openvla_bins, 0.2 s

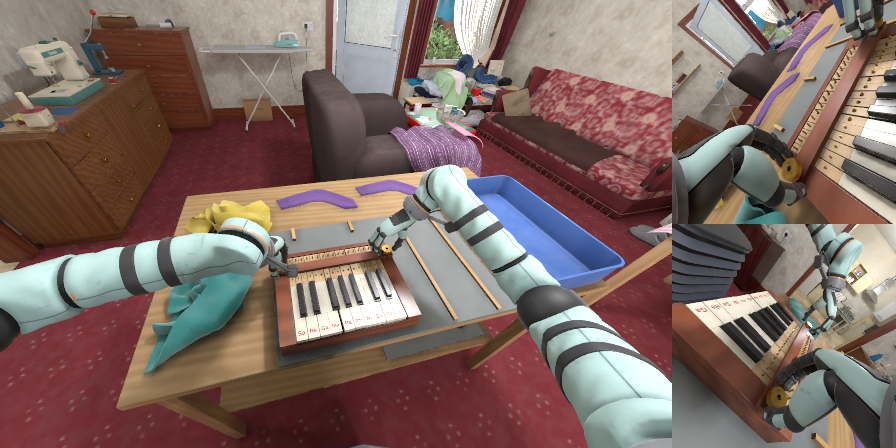R 128 63 608, -4 72 69, -98 12 -17, 31, tips 12 18 104, 20 61 105, 5 61 105. L -132 99 557, -3 73 68, -7 68 -73, 31, tips 13 -17 105, 20 -62 106, 6 -61 105. Base. Head -12 33. Camera 548, 4 -73 -69

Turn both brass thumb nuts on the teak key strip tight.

128 128 128 130 90 94 97 128 128 128 128 128 128 128 128 128 128 128 128 131 67 70 100 128 128 128 128 128 128 128 128 128 128 128 128 128 128
